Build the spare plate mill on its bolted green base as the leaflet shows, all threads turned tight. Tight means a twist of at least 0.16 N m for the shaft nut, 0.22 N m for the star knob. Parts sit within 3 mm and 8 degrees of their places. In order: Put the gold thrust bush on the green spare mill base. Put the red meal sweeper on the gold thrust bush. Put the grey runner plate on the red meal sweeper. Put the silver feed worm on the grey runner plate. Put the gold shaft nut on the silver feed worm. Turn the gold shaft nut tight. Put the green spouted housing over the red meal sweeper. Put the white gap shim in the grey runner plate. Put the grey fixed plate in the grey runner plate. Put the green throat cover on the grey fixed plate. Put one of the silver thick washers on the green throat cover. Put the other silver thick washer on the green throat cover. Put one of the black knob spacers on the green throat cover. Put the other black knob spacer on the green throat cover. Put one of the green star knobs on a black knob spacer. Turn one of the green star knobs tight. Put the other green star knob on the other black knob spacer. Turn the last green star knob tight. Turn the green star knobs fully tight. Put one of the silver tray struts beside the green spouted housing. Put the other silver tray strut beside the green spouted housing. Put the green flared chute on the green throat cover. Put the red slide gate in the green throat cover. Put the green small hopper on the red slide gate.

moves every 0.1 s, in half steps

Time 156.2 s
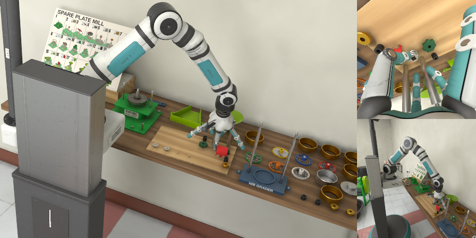C532 R574767638502597525515475596047t500469646i612464629m519526647r482525647l387463629e506633601

R497548500
R498538499
R498524499
R498510499
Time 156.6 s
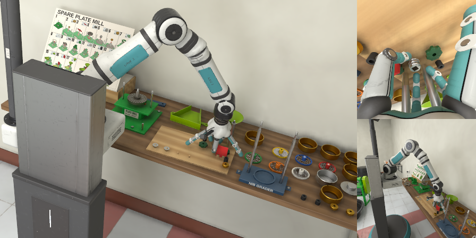C532 R574775639502597525515475596047t500469646i612464629m519526647r482525647l387463629e510637602

hold
hold
R498498499t500501500m499498500r501499500
Rt500505500m497496500r503496500
Rm497496500
